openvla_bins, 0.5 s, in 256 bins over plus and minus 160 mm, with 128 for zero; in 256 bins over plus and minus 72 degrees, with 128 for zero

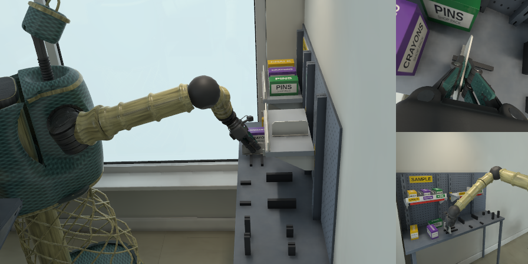R 264 72 2096, 64 70 31, -10 48 -87, 2. Base. Camera 1898, -9 -87 -48

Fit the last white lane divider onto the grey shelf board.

111 83 89 128 128 128 0 128 128 128
